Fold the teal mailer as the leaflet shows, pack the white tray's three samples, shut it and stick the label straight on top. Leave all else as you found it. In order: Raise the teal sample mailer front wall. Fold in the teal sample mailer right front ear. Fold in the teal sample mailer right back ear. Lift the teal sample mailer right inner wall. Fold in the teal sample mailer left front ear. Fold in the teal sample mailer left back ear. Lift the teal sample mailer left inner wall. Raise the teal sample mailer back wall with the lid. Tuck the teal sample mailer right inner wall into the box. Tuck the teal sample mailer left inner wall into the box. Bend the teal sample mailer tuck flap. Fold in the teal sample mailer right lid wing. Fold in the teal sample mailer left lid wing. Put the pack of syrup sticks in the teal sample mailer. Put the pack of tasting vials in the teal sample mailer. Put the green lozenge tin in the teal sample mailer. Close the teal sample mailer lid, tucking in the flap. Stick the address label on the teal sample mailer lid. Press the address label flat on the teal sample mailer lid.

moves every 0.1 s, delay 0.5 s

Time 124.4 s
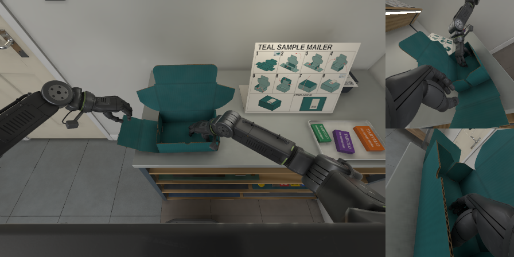C557 R506660339499600501416499554070t512497604i517581606m503579605r490581602l477581589e584606281 L432625340521598508409522465014t513474604i517447605m504447605r489446602l477445592e380579261 E500557

Rm501504501 L498552497510489484500
L502530497
L503512499502497497500
Rm500505502
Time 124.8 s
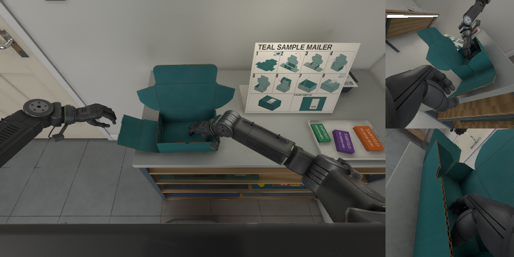C557 R506660339499600501416499554071t513497604i517581606m503579605r490581602l477581589e584606281 L419640341539590519420543458015t513474604i517447605m504447605r489446602l477445592e382587256 E500557

Rt500502501
hold
L500502498500498500500
Rm500506501 L497507496501494499500
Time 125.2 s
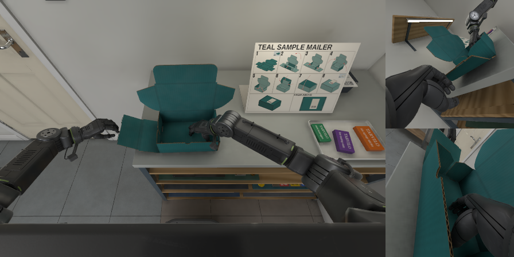C557 R506660339499600501416499554071t513497604i517581606m504580605r490581602l477581589e584606281 L418653341549582531432558455015t513474604i517447605m504447605r489446602l477445592e389599254 E500557

L504508496502493498500
L519504497503497496500e510514489
Rt500501500m500507501 L531495500504501494500t500502500i500498500m500498500r500498500l500499500e511514493
L535486501505504493500e509511497
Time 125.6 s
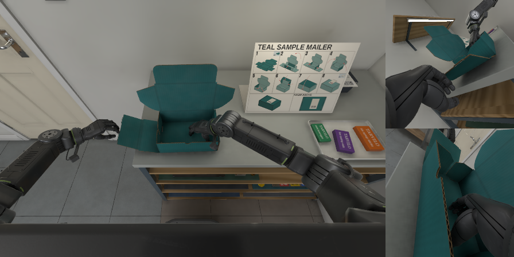C557 R506659339499600501416498554070t513498605i517581606m503579605r490581602l477581589e584606281 L418653341548582531432558455015t513474604i517447605m504447605r489446602l477445592e389599254 E500557

L532477502505506493500t500503500i500496500m500497500r500497500l500497500
L529469501505508493500
Rt500501499m500508500 L529466501504509494500t500504500i500496500m500496500r500496500l500495500
L531466502503509495500i500497500
